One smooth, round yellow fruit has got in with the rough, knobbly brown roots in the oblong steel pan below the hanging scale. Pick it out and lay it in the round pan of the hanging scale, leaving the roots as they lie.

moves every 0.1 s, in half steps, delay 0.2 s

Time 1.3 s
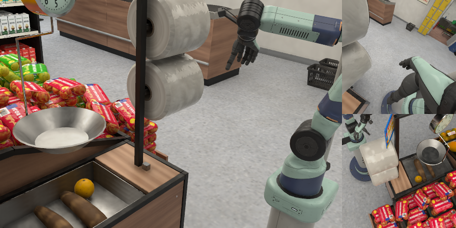C525 R567588555476596515553500585096t515488623i521606624m504606625r487607622l472604602e658550497

hold
R491504492501498502500
R476508481501494504500
R454516466502488509500
R434524452503484513500
R413532438505480517500
R398538427507476520500
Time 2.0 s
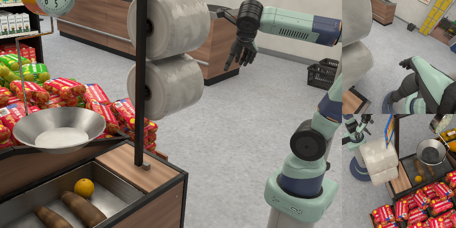C525 R563590552474595515551501586096t515488623i521606624m504606625r487607622l472604602e658549498

R389544419507472523500
R385548415507470523500
R384554413509468522500
R384558413509466519500
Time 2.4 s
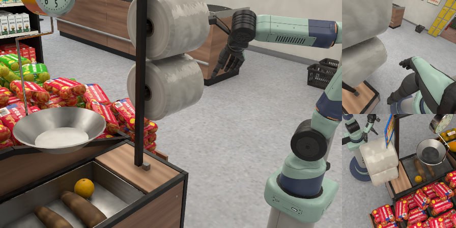C525 R548595542463592514540502592096t515488623i521606624m504606625r487607622l472604602e653548503

R383564416510466518500
R386570419510466515500
R389578422511466512500
R391586428512466511500
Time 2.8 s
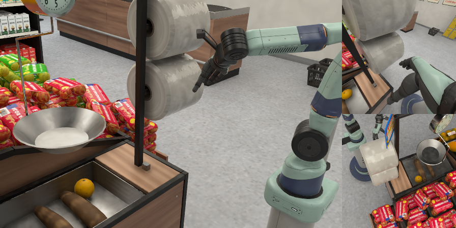C525 R530603529452587512524500597096t515488623i521606624m504606625r487607622l472604602e642546509

R392596435514466507500
R394604444515466502500e361514548
R398610454516468497500e352524547
R400616465517470495500
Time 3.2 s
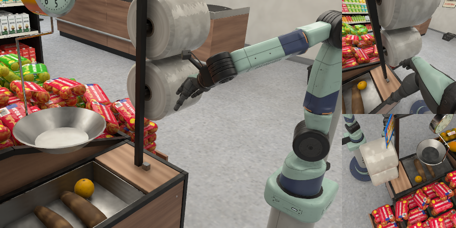C525 R513616518446584508506494600096t515488623i521606624m504606625r487607622l472604602e624546516

R401620478517472493500
R403624490519472491500
R403626502519474491500
R404624512519476491500e367566519
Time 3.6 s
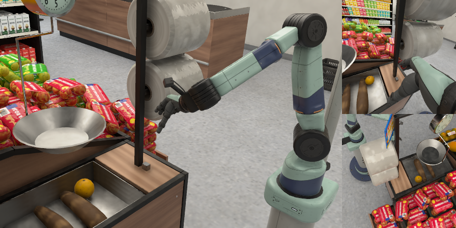C525 R498633513447585508491485598096t515488623i521606624m504606625r487607622l472604602e602551522

R401622521517478493500e373572519
R400620529517480493500e380578518
R399616536517480495500e387582514
R397614540516480497500e396586512
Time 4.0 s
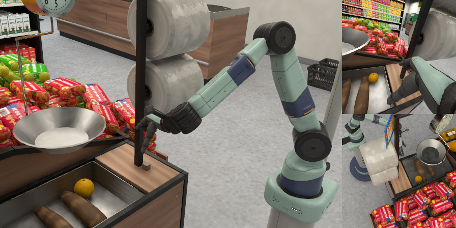C525 R483652515450586509477477595096t515488623i521606624m504606625r487607622l472604602e582562525

R395610544516480500500e403588511
R394608546513482502500e409594511
R395606547512482505500
R395604547511482506500
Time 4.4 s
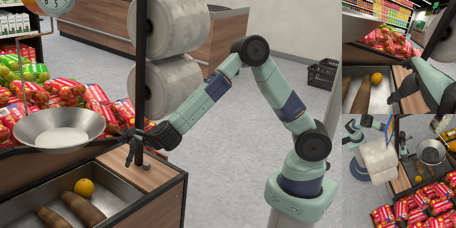C525 R468669520451587511467470590096t515488623i521606624m504606625r487607622l472604602e567575527

R402600546511482509500
R409592542508482509500
R423582536506484510500
R434572531505486509500
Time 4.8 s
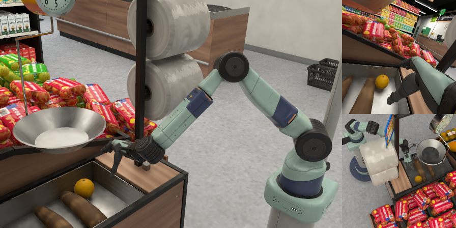C525 R452685527448585511460464584096t515488623i521606624m504606625r487607622l472604602e555589528

R450560525505490509500
R463548519504492507500e474554510
R477534513
hold
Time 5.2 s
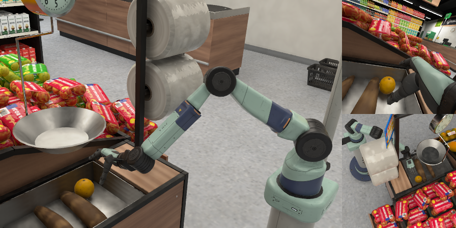C525 R442696531444582510455460580096t515488623i521606624m504606625r487607622l472604602e549600528

hold
hold
hold
R498504501
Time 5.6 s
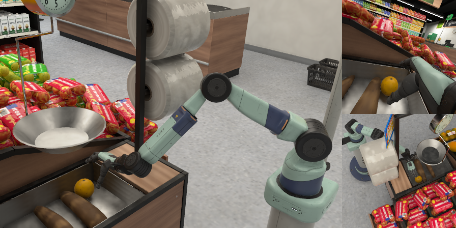C525 R440699532442581509455459579096t515488623i521606624m504606625r487607622l472604602e548603529

R491518505
R482536510
R471558515
R461576519
R456586520
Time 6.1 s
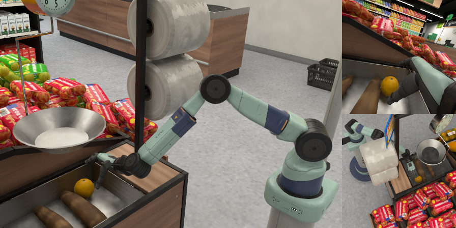C525 R439702533442581509455459579096t515488623i521606624m504606625r487607622l472604602e546607529

R455586518
R461578516
R467566513
R474552513
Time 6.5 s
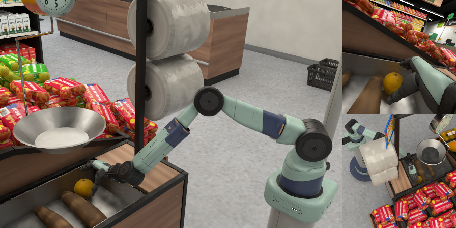C525 R432714536442581509455459579096t515488623i521606624m504606625r487607622l472604602e542620528

R480538510
R487524506
hold
hold
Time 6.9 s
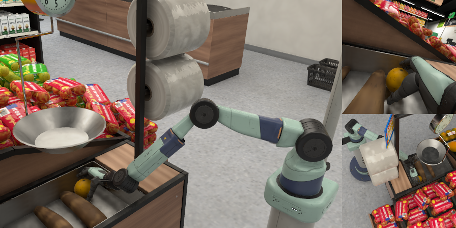C525 R428722538442581509455459579096t515488623i521606624m504606625r487607622l472604602e541629527

Rt500505501i500495501m500495500r500495500l500497502
hold
Rt500505501i500493501m500495500r500495500l500497502
Rt500506500i500494500m500495500r500495500l500496502
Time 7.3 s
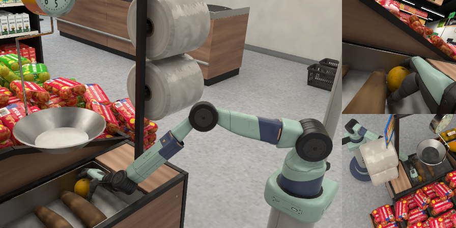C525 R428723538442581509455459579096t515491624i521602625m504604625r488604622l472603603e541630527

Rt500506500m500495500r500495500
Rt500505500i500496500m500495500r500495500l500497501
Rt500505500i500495500m500495500r500495500l500499501
Rt500506500i500495500m500495500r500495500
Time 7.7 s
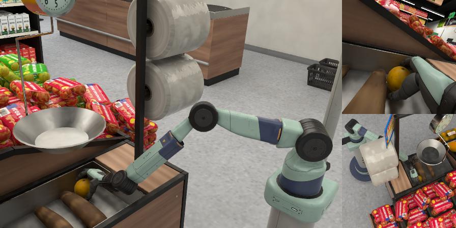C525 R428723538442581509455459579082t515499624i521595625m504597625r488597622l472598606e541630527

Rt500506500i500496500m500495500r500495500l500491504
Rt500501500i500501500m500495500r500495500l500499501
Rt500507501i500497500m500499500r500495500l501493502
Rt500514501i500493501m500498500
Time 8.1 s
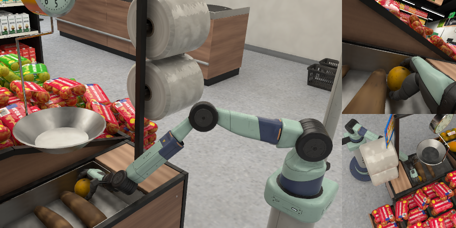C525 R428723538442581509455459579076t515501624i521592625m504593625r488590622l472593608e541630527

Rt500521500i500490501m500496500
Rt500519500m500495500r500497500
hold
hold
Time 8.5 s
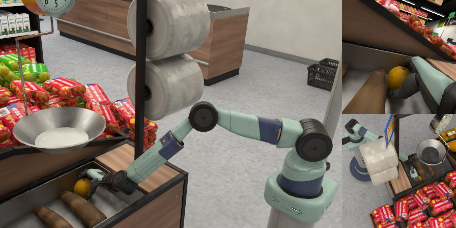C525 R428723538442581509455459579073t515504625i521590626m504593625r488589622l474586610e541630527

R506486498m500495500r500497500
R513472494502500499500
R525450489504500499500e509442508
R535430485507500496500
R548404482510500494500
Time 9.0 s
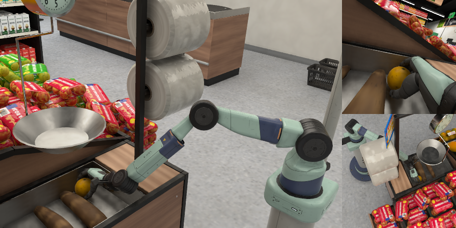C525 R429720537442581510455458579071t515505625i521590626m504592625r487588622l474585610e541626527

R559384480513500494500
R569370479515500492500
R573362481515500492500
R575358482515500492500e563364495
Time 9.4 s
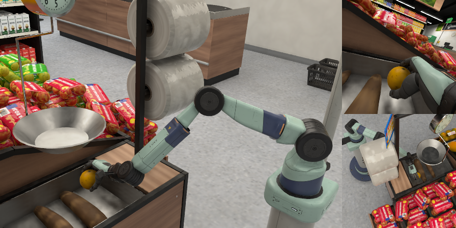C525 R436708535444582514454456577071t515505625i521590626m504592625r487587622l474585610e544615528

R576356484513500494500e570368497
R576356486512500495500
R576354486511500498500
R574354488
